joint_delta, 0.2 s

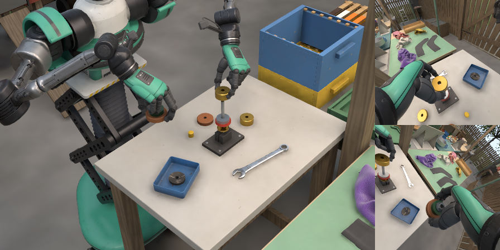R joints 91 57 -57 108 -99 84 -157, 518 -188 1116, -1 0 -100, 90 43 0, 50, tips 15 13 125, 24 78 125, 6 78 126, -10 43 56, -22 42 51. L joints 119 60 -108 119 83 -44 63, 501 88 1027, -7 -43 -90, -99 17 -1, 26, tips 15 -18 124, 15 -73 125, 7 -45 63, -10 -43 56, -22 -41 51. Torso joints 242. Base. Camera 1348 -825 1941, -57 51 -64, 70 71 -6

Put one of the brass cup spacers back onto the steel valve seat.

R500499500499500501500485t501519497i499491499m500491498r500500500l500500500 L474501489504462521516485t501482496i502517496m500500500r499500500l501501501 B500500500
